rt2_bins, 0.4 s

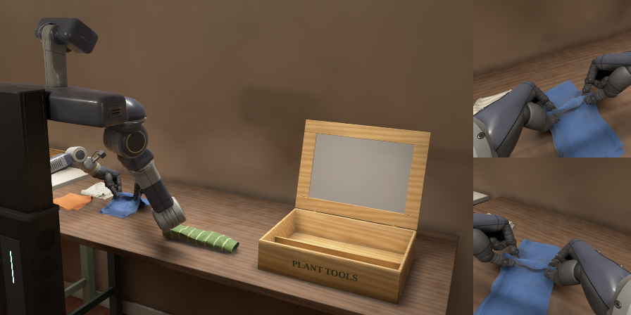R 479 78 873, 1 45 -89, 100 1 1, 0, tips 16 39 125, 16 54 126, 6 45 63, -10 43 56, -22 42 51. L 473 170 872, 1 -45 -89, -100 -1 -1, 0, tips 16 -36 125, 17 -51 125, 7 -45 63, -10 -43 56, -22 -42 51. Base. Camera -1009 -1137 1538, 86 44 -25, 46 -89 2

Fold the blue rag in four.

0 129 128 131 128 128 128 255 128 128 128 128 128 128 128 128 128 128 128 128 128 128 128 128 129 131 128 128 128 255 127 127 128 128 129 128 128 128 128 128 128 128 128 128 128 128 128 128
